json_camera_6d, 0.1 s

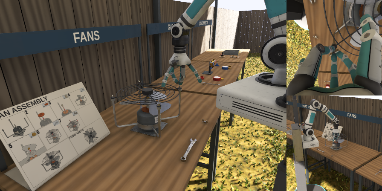R 189 -71 999, 6 94 35, -19 -33 92, 10, tips 0 -13 146, 96 -31 142, 7 11 146, -8 11 146, -96 -31 141. Base. Camera 526, -6 -94 -35
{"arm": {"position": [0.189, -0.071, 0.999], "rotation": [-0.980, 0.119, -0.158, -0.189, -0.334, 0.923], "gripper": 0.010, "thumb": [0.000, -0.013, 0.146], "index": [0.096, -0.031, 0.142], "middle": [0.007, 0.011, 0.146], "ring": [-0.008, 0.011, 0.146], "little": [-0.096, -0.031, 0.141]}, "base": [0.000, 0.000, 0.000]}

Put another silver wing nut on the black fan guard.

{"arm": {"position": [0.188, -0.069, 1.001], "rotation": [-0.980, 0.120, -0.158, -0.189, -0.334, 0.923], "gripper": 0.000, "thumb": [0.000, -0.009, 0.144], "index": [0.096, -0.031, 0.142], "middle": [0.005, 0.010, 0.145], "ring": [-0.006, 0.008, 0.144], "little": [-0.096, -0.031, 0.142]}, "base": [0.000, 0.000, 0.000]}
